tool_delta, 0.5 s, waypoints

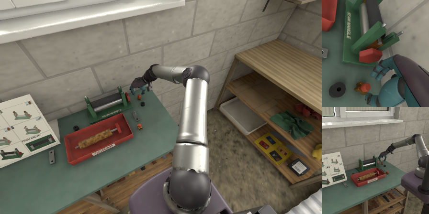R -149 743 722, -5 99 15, -100 -5 5, 35, tips 15 22 124, 24 72 126, 6 72 125, -10 40 66, -21 39 60. Base. Camera 803, 0 78 63, 100 0 0

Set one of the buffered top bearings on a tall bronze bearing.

R504499523500500499495t499502500i499497500m500498500r500500500l500500500
